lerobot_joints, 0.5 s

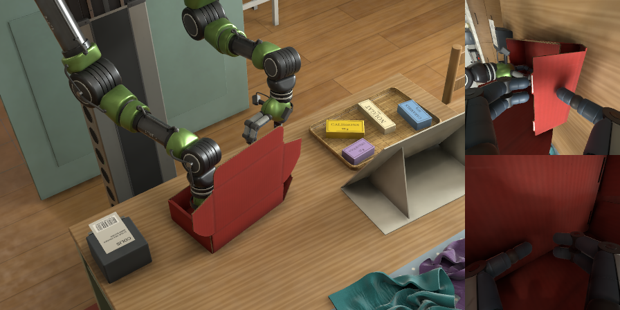R joints -19 16 65 -12 -77 -71, 549 -17 16, 10 51 -85, -10 86 50, 29, tips 0 -24 129, 12 23 130, -12 22 130. L joints 3 -3 102 8 -94 -85, 466 125 121, 16 -73 -66, -2 67 -74, 38, tips 0 29 130, 12 -27 131, -12 -26 130. Torso joints 753. Base. Camera 1532 -592 1293, -63 38 -68, 57 82 -7
{"right_j1.pos": -18.6, "right_j2.pos": 16.3, "right_j3.pos": 64.7, "right_j4.pos": -11.7, "right_j5.pos": -76.7, "right_j6.pos": -70.5, "right_grip.pos": 23, "right_thumb_x.pos": 0.0, "right_thumb_y.pos": -23.5, "right_thumb_z.pos": 129.4, "right_index_x.pos": 11.5, "right_index_y.pos": 22.6, "right_index_z.pos": 130.4, "right_middle_x.pos": -11.5, "right_middle_y.pos": 22.0, "right_middle_z.pos": 130.3, "left_j1.pos": 3.2, "left_j2.pos": -2.9, "left_j3.pos": 102.0, "left_j4.pos": 7.9, "left_j5.pos": -93.7, "left_j6.pos": -84.8, "left_grip.pos": 30, "left_thumb_x.pos": 0.0, "left_thumb_y.pos": 28.8, "left_thumb_z.pos": 129.8, "left_index_x.pos": 11.5, "left_index_y.pos": -27.0, "left_index_z.pos": 131.0, "left_middle_x.pos": -11.5, "left_middle_y.pos": -26.4, "left_middle_z.pos": 130.3, "t1.pos": 753.0, "forward.pos": 0.0, "left.pos": 0.0, "turn_left.pos": 0.0}

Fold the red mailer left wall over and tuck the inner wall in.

{"right_j1.pos": -18.6, "right_j2.pos": 16.2, "right_j3.pos": 63.3, "right_j4.pos": -11.0, "right_j5.pos": -75.3, "right_j6.pos": -70.5, "right_grip.pos": 33, "right_thumb_x.pos": 0.0, "right_thumb_y.pos": -35.7, "right_thumb_z.pos": 135.4, "right_index_x.pos": 11.5, "right_index_y.pos": 22.8, "right_index_z.pos": 130.5, "right_middle_x.pos": -11.5, "right_middle_y.pos": 21.9, "right_middle_z.pos": 130.3, "left_j1.pos": -7.8, "left_j2.pos": -12.2, "left_j3.pos": 109.4, "left_j4.pos": 11.4, "left_j5.pos": -87.2, "left_j6.pos": -74.7, "left_grip.pos": 24, "left_thumb_x.pos": 0.0, "left_thumb_y.pos": 22.6, "left_thumb_z.pos": 127.3, "left_index_x.pos": 11.5, "left_index_y.pos": -21.9, "left_index_z.pos": 129.4, "left_middle_x.pos": -11.5, "left_middle_y.pos": -22.4, "left_middle_z.pos": 129.3, "t1.pos": 752.2, "forward.pos": 0.0, "left.pos": 0.1, "turn_left.pos": 0.0}
